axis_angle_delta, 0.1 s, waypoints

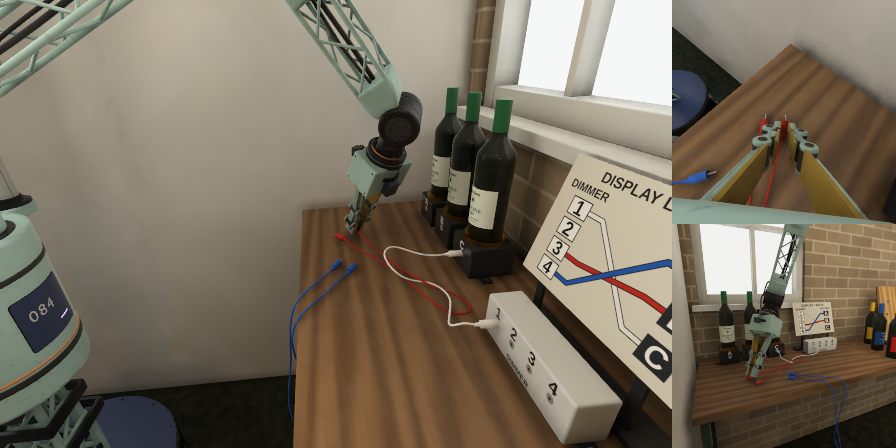R 815 249 41, -26 40 -88, 84 55 0, 13. Camera 724 -607 466, 4 90 -44, 100 -7 -6

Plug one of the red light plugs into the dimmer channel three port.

position: 1.0 -1.4 3.2; rotation: -0.06 0.06 -1.00 6.1; gripper: 0.0
